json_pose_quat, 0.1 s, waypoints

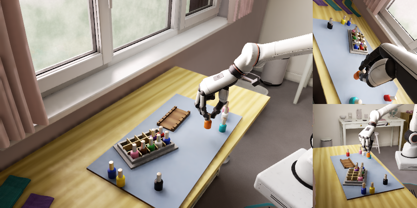R 449 197 126, 0 1 -100, 54 84 1, 4, tips 21 52 176, 34 79 179, 9 76 176, -14 59 80, -31 59 73. Camera -210 923 782, 69 -48 -54, -55 -83 3
{"arm": {"position": [0.449, 0.197, 0.126], "rotation": [0.000, -0.283, -0.959, -0.004], "gripper": 0.004, "thumb": [0.021, 0.052, 0.176], "index": [0.034, 0.079, 0.179], "middle": [0.009, 0.076, 0.176], "ring": [-0.014, 0.059, 0.080], "little": [-0.031, 0.059, 0.073]}}

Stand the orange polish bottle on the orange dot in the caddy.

{"arm": {"position": [0.449, 0.196, 0.156], "rotation": [0.001, -0.286, -0.958, -0.001], "gripper": 0.000, "thumb": [0.023, 0.062, 0.173], "index": [0.033, 0.072, 0.177], "middle": [0.008, 0.073, 0.176], "ring": [-0.015, 0.060, 0.081], "little": [-0.030, 0.059, 0.073]}}
